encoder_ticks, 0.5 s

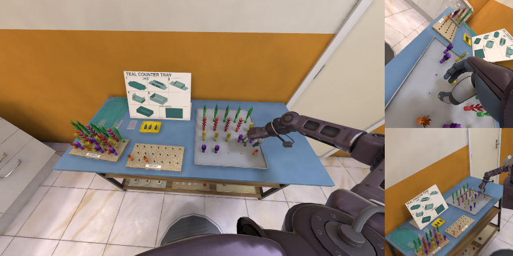R joints 63 81 -89 89 127 -49 -79, 404 -362 113, 0 1 -100, 43 90 1, 28, tips 12 19 104, 20 59 105, 5 60 105, -8 34 56, -18 33 50. Torso joints 730. Base. Head -12 50. Camera 126 -19 647, 63 -13 -77, -20 -98 0
2765,2971,1034,3065,3494,1490,1151,28,12,19,104,20,59,105,5,60,105,-8,34,56,-18,33,50,730,0,0,2048,1916,2616

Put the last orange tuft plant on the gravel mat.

2754,2940,972,2876,3632,1433,941,28,13,18,104,20,60,105,5,59,105,-8,33,56,-17,33,51,731,0,0,2048,1916,2616
